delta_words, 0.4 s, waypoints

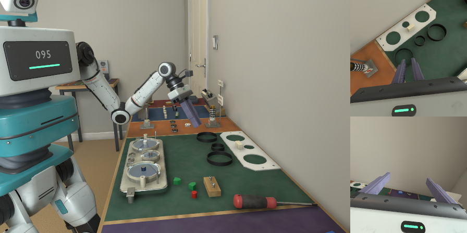R -205 -101 328, 100 7 6, 6 -11 -99, 128. L 83 324 950, 46 86 -23, -43 -1 -90, 21. Base. Camera 395, -1 29 96, 100 3 0

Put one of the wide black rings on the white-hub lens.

R right 0 tipaway 0 L right 19 down 1 away 12 ccw 5 B500500500
